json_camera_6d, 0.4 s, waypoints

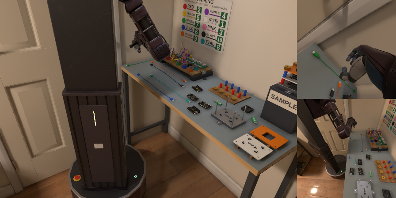R -74 -326 1525, 16 60 78, -51 -63 59, 11, tips 15 23 91, 15 57 92, 5 37 62, -8 33 55, -18 33 50. Base. Camera 1446, 1 -85 -53
{"arm": {"position": [-0.074, -0.326, 1.525], "rotation": [-0.846, 0.493, -0.204, -0.507, -0.627, 0.592], "gripper": 0.011, "thumb": [0.015, 0.023, 0.091], "index": [0.015, 0.057, 0.092], "middle": [0.005, 0.037, 0.062], "ring": [-0.008, 0.033, 0.055], "little": [-0.018, 0.033, 0.050]}, "base": [0.000, 0.000, 0.000]}

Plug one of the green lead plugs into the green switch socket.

{"arm": {"position": [-0.134, -0.263, 1.577], "rotation": [-0.657, 0.642, -0.396, -0.719, -0.375, 0.585], "gripper": 0.011, "thumb": [0.014, 0.023, 0.091], "index": [0.015, 0.057, 0.091], "middle": [0.005, 0.036, 0.061], "ring": [-0.008, 0.033, 0.055], "little": [-0.018, 0.033, 0.050]}, "base": [0.000, 0.000, 0.000]}
